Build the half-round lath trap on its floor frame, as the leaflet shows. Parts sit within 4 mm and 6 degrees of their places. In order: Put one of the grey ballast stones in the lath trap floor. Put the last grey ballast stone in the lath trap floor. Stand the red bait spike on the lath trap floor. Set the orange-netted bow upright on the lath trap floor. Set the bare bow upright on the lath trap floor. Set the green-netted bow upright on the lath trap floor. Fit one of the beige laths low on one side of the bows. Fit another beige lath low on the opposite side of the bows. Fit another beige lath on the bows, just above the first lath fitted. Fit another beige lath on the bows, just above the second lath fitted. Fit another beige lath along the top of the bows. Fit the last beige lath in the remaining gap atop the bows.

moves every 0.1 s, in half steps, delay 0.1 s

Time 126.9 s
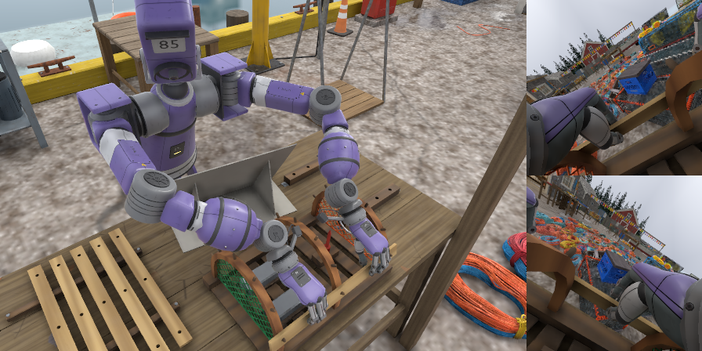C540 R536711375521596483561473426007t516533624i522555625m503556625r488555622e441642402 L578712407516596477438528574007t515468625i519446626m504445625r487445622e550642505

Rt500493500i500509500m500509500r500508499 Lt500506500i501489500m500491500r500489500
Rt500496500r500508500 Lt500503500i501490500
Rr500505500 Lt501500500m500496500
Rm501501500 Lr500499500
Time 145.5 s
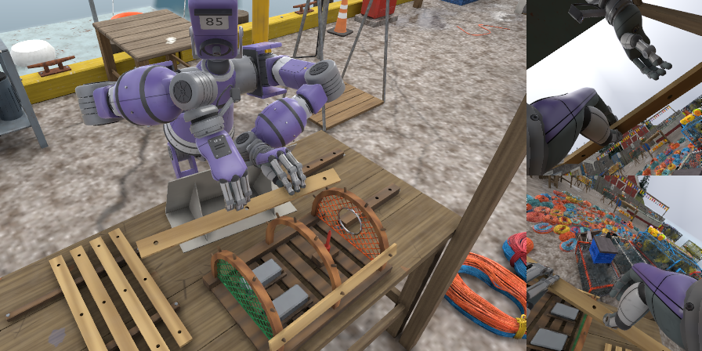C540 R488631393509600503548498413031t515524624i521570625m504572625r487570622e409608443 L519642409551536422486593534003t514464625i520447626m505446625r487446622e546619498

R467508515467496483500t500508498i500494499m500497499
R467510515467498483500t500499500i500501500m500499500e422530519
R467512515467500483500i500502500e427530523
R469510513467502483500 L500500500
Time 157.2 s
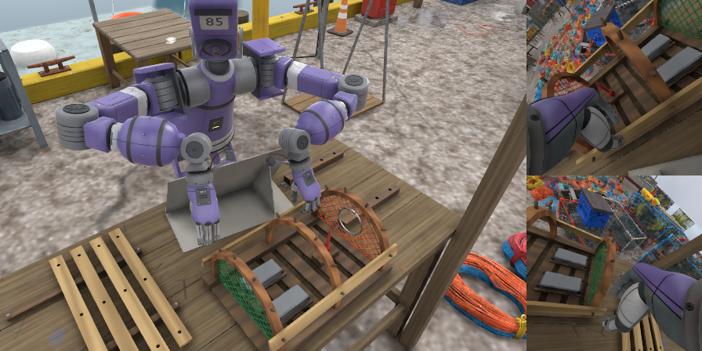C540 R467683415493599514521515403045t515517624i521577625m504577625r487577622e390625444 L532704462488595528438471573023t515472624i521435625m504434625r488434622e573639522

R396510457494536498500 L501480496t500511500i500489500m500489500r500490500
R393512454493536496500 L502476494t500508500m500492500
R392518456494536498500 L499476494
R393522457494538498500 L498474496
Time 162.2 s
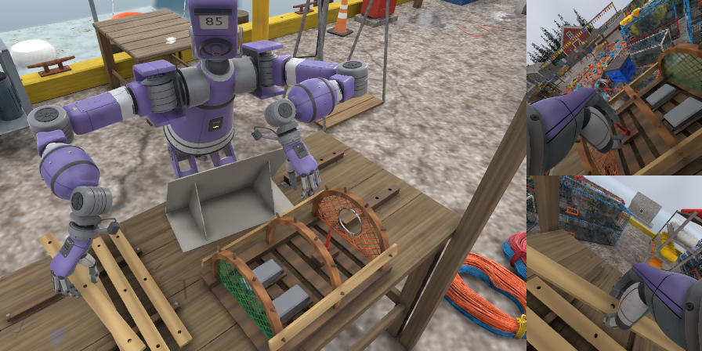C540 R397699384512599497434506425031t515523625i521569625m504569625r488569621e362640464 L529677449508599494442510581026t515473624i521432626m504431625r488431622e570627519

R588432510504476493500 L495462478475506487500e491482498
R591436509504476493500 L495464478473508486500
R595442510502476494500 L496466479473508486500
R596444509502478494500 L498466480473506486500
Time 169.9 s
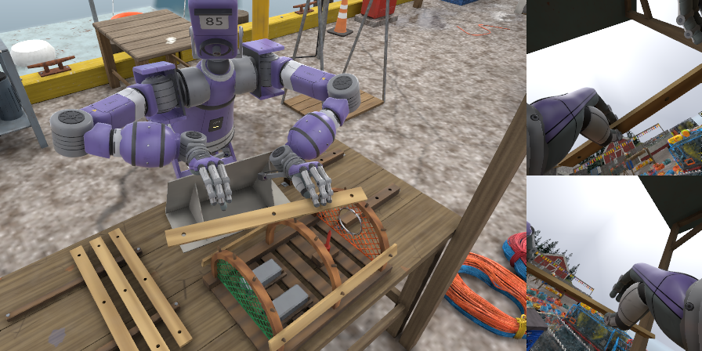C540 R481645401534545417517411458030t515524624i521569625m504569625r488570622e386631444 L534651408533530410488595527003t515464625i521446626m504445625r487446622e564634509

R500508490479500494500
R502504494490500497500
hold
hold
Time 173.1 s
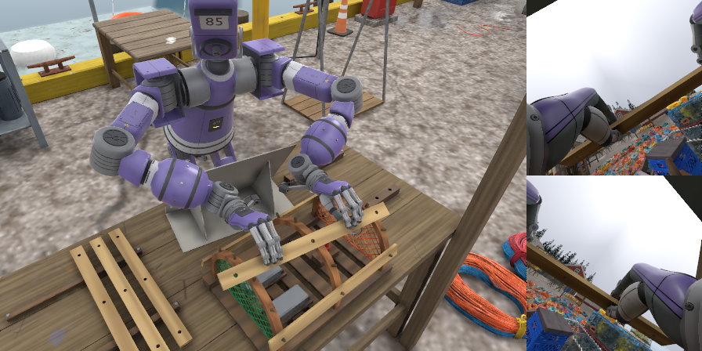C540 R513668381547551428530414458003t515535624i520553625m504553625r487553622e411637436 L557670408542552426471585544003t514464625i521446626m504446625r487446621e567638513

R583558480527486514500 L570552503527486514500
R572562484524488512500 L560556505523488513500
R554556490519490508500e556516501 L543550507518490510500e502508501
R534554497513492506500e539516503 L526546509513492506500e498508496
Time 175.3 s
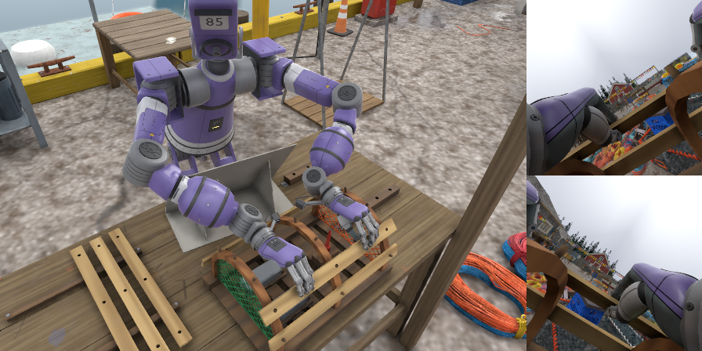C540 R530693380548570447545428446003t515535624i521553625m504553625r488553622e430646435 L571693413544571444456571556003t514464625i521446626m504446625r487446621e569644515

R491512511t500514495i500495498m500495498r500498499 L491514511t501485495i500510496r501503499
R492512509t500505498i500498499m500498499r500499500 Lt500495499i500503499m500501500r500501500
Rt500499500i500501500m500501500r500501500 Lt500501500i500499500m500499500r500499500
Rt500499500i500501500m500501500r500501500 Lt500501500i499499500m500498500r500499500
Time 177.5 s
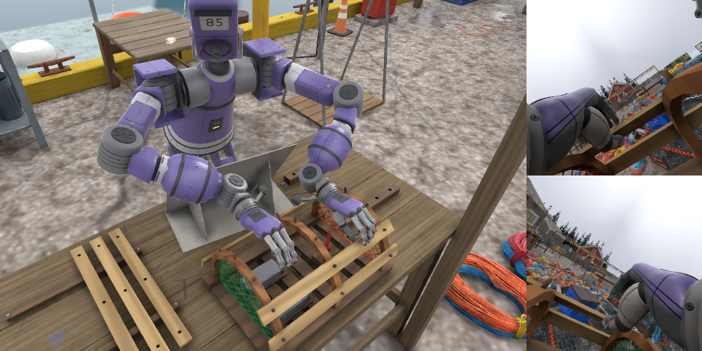C540 R515679392542573446536432436044t515517625i521577625m504577625r487577622e416635435 L568692417544571444456571555022t515472624i521435626m504435625r487435622e570644517

R395486518520534498500e437480514 L491484511
R395496512518534497500 L493486512
R390506508518534497500 L493486512
R391510507517534498500 L490484512t500502500i500498500m500497500r501497500
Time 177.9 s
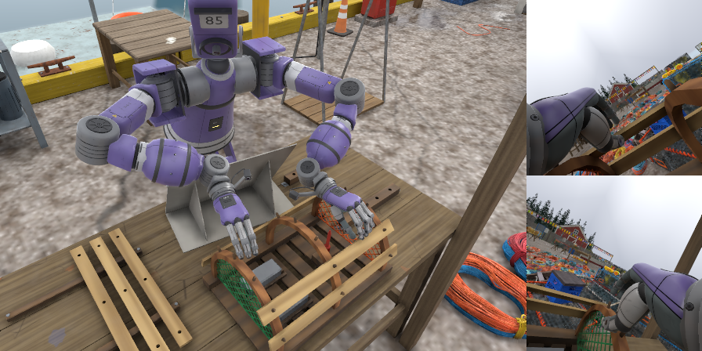C540 R493677395531579447517440422045t515517625i521577625m504577625r487578622e403631438 L566689419544571444456571555022t515472624i521435626m504435625r487435622e571642518

R391514504517534498500e435502522 L490482510t500507500i500492500m500492500r501492500
R391518501518532497500e434502527 L492480509t500511500i500489500m500489500r500489500e502486501
R390522498518532497500e434508531 L492478506
R390522498518532497500e433514535 L493472505
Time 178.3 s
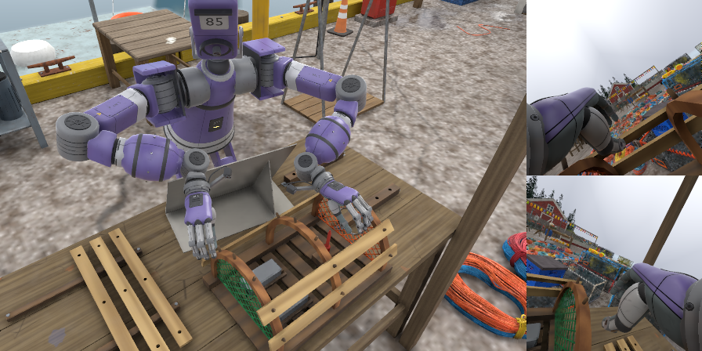C540 R470680397522585451497451413045t515517625i521577625m504577625r487578622e389632443 L565685421544571444456571555039t515480625i521426626m504426625r488425622e572640519

R393526498518532497500e437514536 L492474504500500500500
R394528497518532497500e440514539 L492472501
R397532493518530497500e447516540 L490472500
R395532492519532495500 L491470498
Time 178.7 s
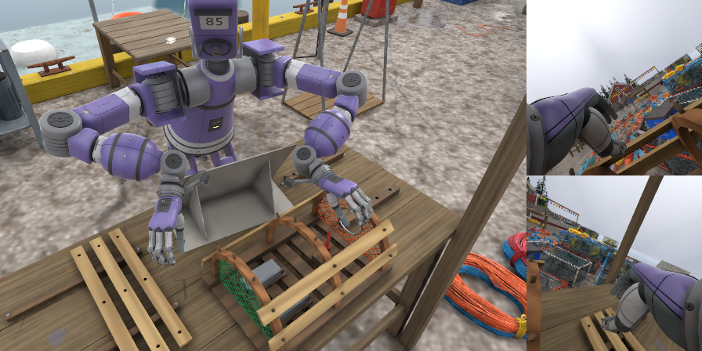C540 R448686397514590458475462411045t515517625i521577625m504577625r487578622e376635451 L563680422544571444456571555045t515483624i521423626m504423625r487423622e572636520

R395538492519532495500 L493472499
R398540492518532497500 L493474499
R401544489518532497500 L494476498
R404546489519530495500 L494478498
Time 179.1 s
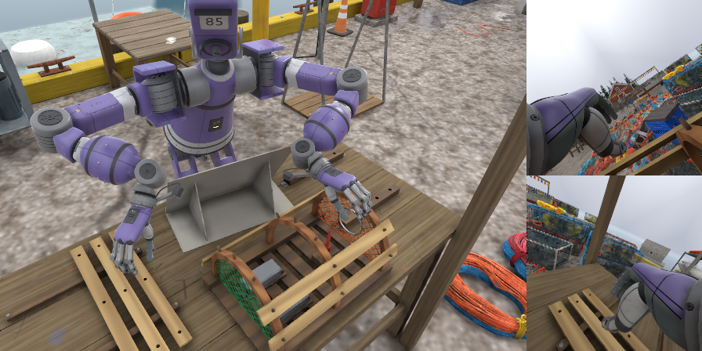C540 R426694395509595469454476414045t515517625i521577625m504577625r487578622e365639460 L561674422544571444456571555045t515483624i521423626m504423625r487423622e572633520

R405552490519532495500 L494480498
R411556489519532495500 L494482498
R418566487521532496500 L497484497e495486496
R428574487521532496500 L498486499
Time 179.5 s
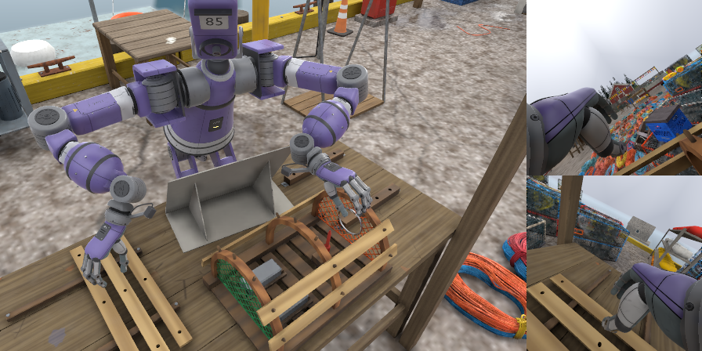C540 R407705394507598481435490425045t515517625i521577625m504577625r487578622e361641465 L560670421544571444456571555045t515483624i521423626m504423625r487423622e572632520

R449580490518528497500 L498488499
R469580493514522499500 L498492499
R487566497507514498500 L498492499
R497550500503506500500
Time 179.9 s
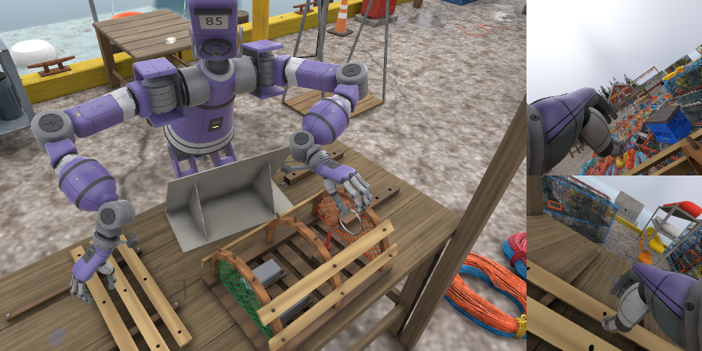C540 R397721392506599492422500437045t515517625i521577625m504577625r487578622e364642461 L560667421544571444456571555045t515483624i521423626m504423625r487423622e571629520

R500526500 L499498502
hold
hold
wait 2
R500510500
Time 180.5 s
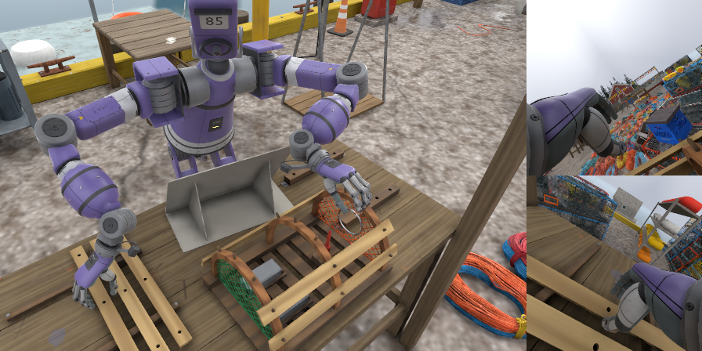C540 R397726392506599492421500438045t515517625i521577625m504577625r487578622e366643459 L559667421544571444456571555045t515483624i521423626m504423625r487423622e571629520

R499520502t500505500i500498500m500497500r500497500
R499528502t500507500i500495500m500495500r500495500
R500526500m500495500r500495500
R500516500t500505500i500495500m500495500r500495500
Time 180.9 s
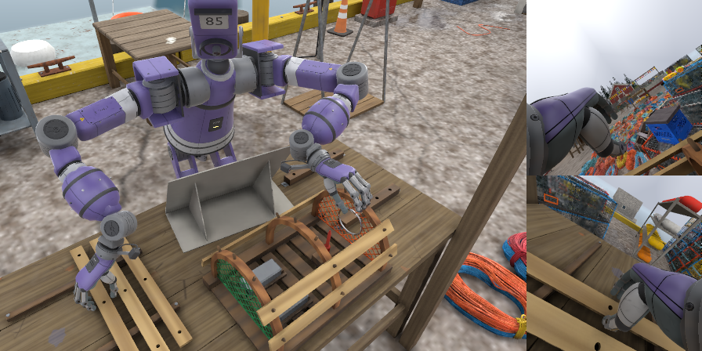C540 R397730392506599492422500438039t515521625i521575625m504574625r487575622e367644458 L560667421544571444456571555045t515483624i521423626m504423625r487423622e571629520

Rt500499500i500495500m500495500r500495500
Rt500499500i500498500m500499500r500495500
Rt501508498i500498499m500499499r500499500
Rt501517496i500496499m500499499r500499500
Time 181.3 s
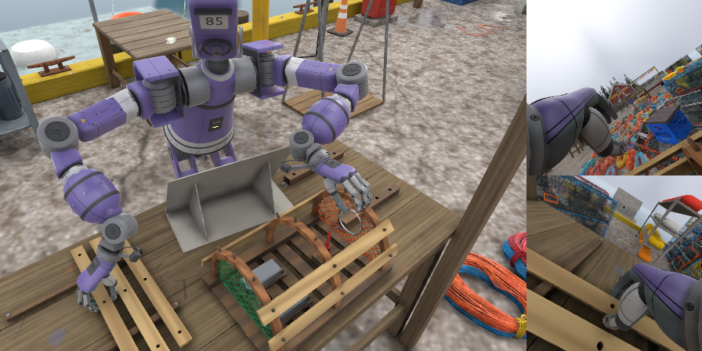C540 R397732392506599492422500438034t515521625i521570625m504570626r487569622e368644457 L560667421544571444456571555045t515483624i521423626m504423625r487423622e571629520

Rt501521495i500493499m500496499r500498499
Rt501518496m500495499
Ri499490498m500494498
hold
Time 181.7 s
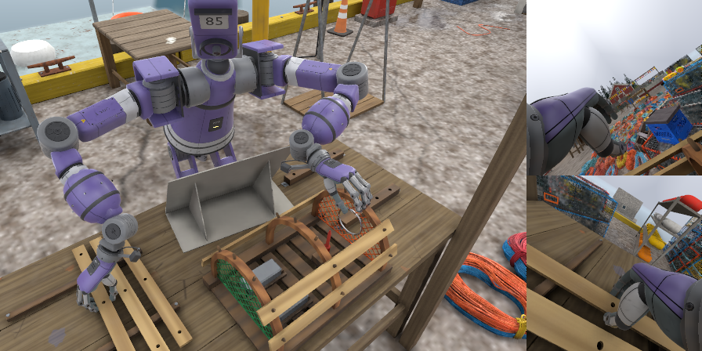C540 R397732392506599492422500438031t516525624i521571626m504571625r487570622e368644457 L560667421544571444456571555045t515483624i521423626m504423625r487423622e571629520

hold
R500482500i500491498 L500498500498500499500t500493500i500506500m500505500r500505500
R500464500500498500500 L497498500498502499500
R500446500 L493496499496504499500i500507500m500505500r500505500
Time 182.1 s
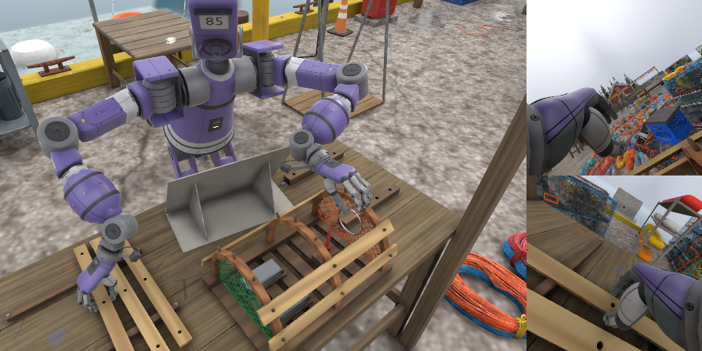C540 R397731392506599492422500438031t516524624i521571625m504570625r487570621e368644458 L560667421544570444456571555042t515482624i521425626m504425625r487424622e571629520

R503436500501494498500 L490492500494506498500t500498500i500503500m500501500r500504500
R513422497503488497500 L483488499493506496500t500493498i500506498m500503499
R525408495505480494500t499517496r501498500 L476484498493506496500t500499500i500502500m500501500
R542404493506474489500 L468480498491508498500t500495499i500504499m500502499
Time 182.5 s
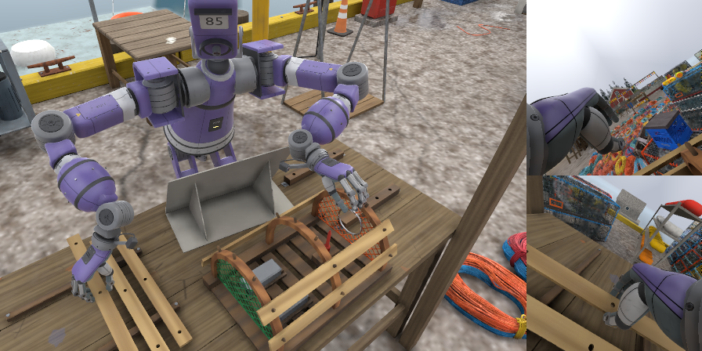C540 R398718392508599493425501434031t516524624i521571625m504570625r487570621e363642462 L557665421543567440460574554030t515475624i521432625m504429625r487430622e572630520

R554408490504472488500 L467476496490508497500t500502501i500498501m500501501e494490492
R569410489504470488500 L463474498491510495500i500498500m500501500
R577416488506470487500 L460472498491510495500
R586422490504470488500 L460472498490508497500
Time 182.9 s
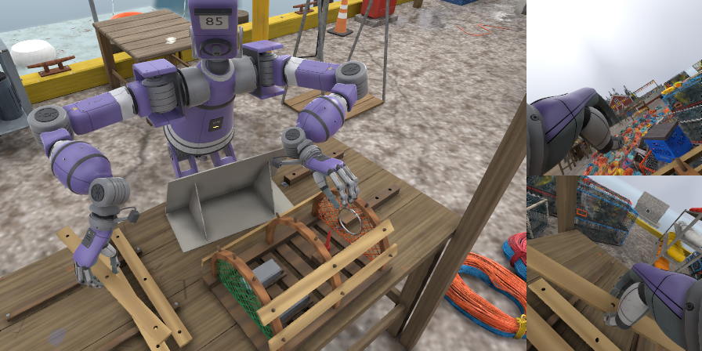C540 R409698390516599499439509421031t515524624i521571625m504570625r488570622e362640464 L550660420541562433464578551027t515474624i521433625m504431625r487431622e570628519

R587428491503470490500e530472470 L460474498490508497500e496500492
R592430492503470490500e536466465 L460474498491508495500e490492484
R592434492504472493500 L460474498491508495500e489486486
R595438495504470495500 L457478499491508495500e487494484
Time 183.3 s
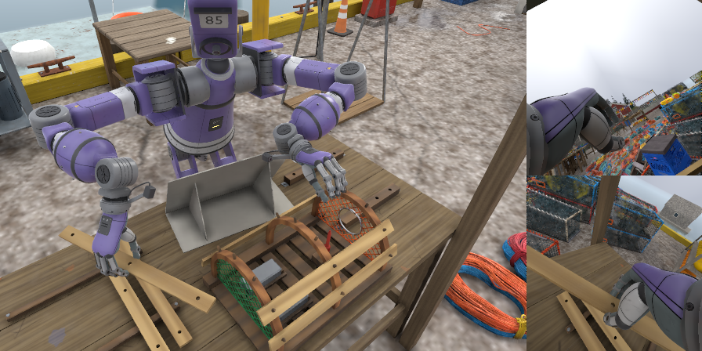C540 R427683389523597506458515410031t515524624i521571625m504570625r488570622e368634458 L542654419538556427470583547028t515475624i521432625m504431625r487431622e569627517

R599436496504470498500 L457472499490508497500e489492486
R602438495503470500500 L457474499490508497500
R601446497505472504500 L460480498490508497500
R599446498505472504500 L460478496490508497500
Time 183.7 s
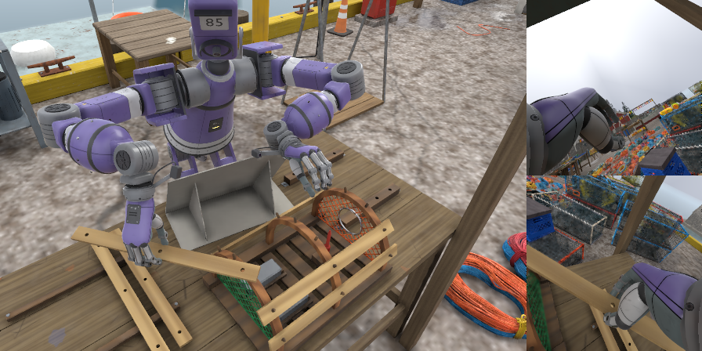C540 R447670388523596514479519404031t515524624i521571625m504570625r488570622e380628449 L533649419535550421475586543028t515475624i521432625m504431625r487431622e566626514

R604446499505472507500 L458478494488508496500
R602448501506472508500e599458470 L461480494488508496500e482494480
R604450502508472509500e606458478 L464484491488508496500e483494483
R606448503508470509500e614462484 L470488486491508495500e485498483
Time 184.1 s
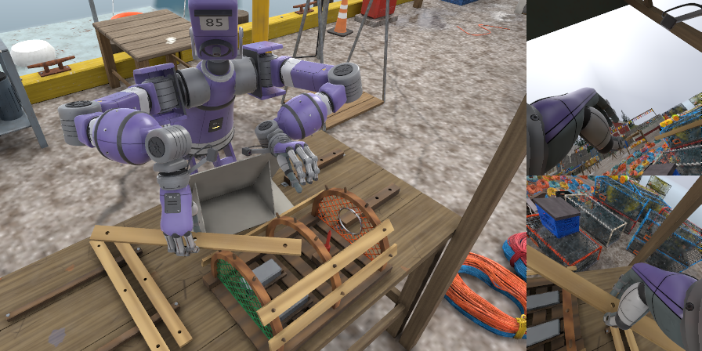C540 R468659388514596522497523403031t515524624i521571625m504570625r488570622e398620441 L524644418532543415479590538028t515475624i521432625m504431625r487431622e563625510

R603454504508470509500e620470492 L480498484493508496500e489506486
R600454507508468509500 L490498481493506496500
R587462507509470508500 L497502482494504498500
R559474504507478504500 L500502484496502499500
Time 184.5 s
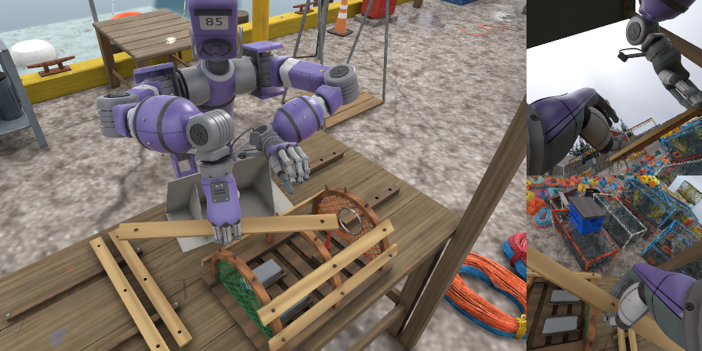C540 R489649389502595530517530406031t515524624i521571625m504570625r488570622e423613439 L520643414529536411484593533028t515475624i521432625m504431625r487431622e560626507

R532488502504484501500 L500506487498502499500
R508494499502492501500
hold
hold
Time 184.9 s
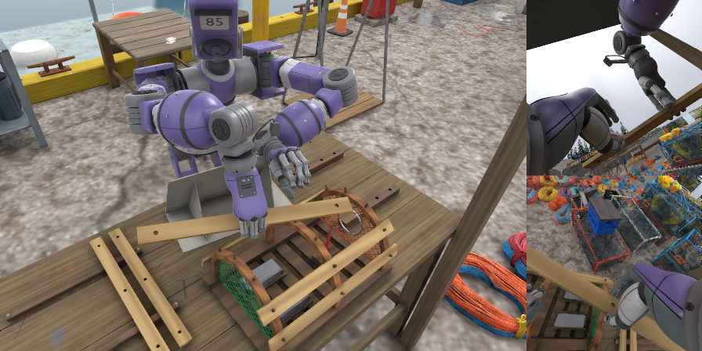C540 R497645390496594534528534410031t515524624i521571625m504570625r488570622e436612441 L520643412528534410485594531028t515475624i521432625m504431625r487431622e560627506

hold
L507508485496502502500
L512516469495504503500
L516522459e490520487
